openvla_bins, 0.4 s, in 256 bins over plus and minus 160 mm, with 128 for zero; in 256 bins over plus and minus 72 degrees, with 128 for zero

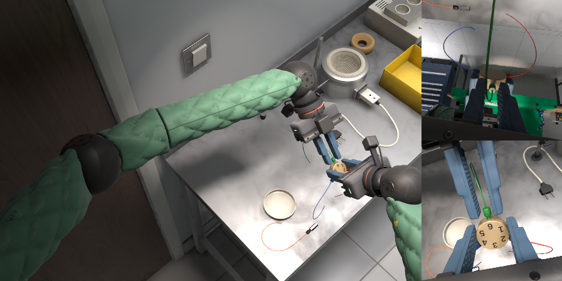R 310 68 1118, -36 -12 92, 82 -51 26, 39. L 292 39 1117, 45 85 27, 84 -50 20, 16. Camera 1190, -6 -53 -85

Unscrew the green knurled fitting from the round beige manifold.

129 128 128 128 128 128 68 128 128 128 166 199 149 38
